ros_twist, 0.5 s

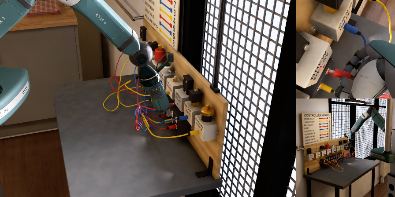R 628 173 148, 13 65 -75, 33 -74 -59, 0, tips 18 37 105, 19 58 107, 7 45 63. Base. Camera 722 -908 808, -12 86 -50, 99 14 0

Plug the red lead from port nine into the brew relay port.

twist: {linear: {x: 0.001, y: 0.005, z: 0.002}, angular: {x: 0.01, y: 0.23, z: -0.28}}
gripper: {position: 0.000}
thumb: {thumb_x: 0.000, thumb_y: 0.000, thumb_z: 0.000}
index: {index_x: 0.000, index_y: 0.000, index_z: 0.000}
middle: {middle_x: 0.000, middle_y: 0.000, middle_z: 0.000}
cmd_vel: {linear: {x: 0.000, y: 0.000}, angular: {z: 0.000}}
